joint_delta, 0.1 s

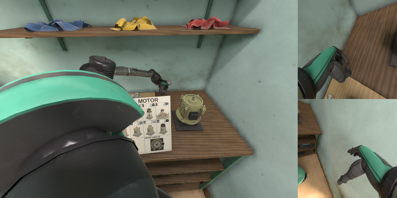R joints 114 105 -60 127 -72 100 -161, 259 -376 481, 0 0 -100, 99 14 0, 96, tips 15 -12 123, 21 106 124, 4 106 125, -13 107 122, -28 104 102. L joints 75 76 -98 70 83 -30 18, 511 577 91, 1 0 -100, -96 -28 -1, 0, tips 18 -36 106, 19 -57 107, 6 -44 63, -10 -42 57, -22 -41 52. Torso joints 416. Base. Head 57 39. Camera 50 72 587, 42 65 -63, 84 -55 -1

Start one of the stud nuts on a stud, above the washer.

L503494528509585480347500t500496498i501503498m500500500r500499499l500499499 B500500500 E500500
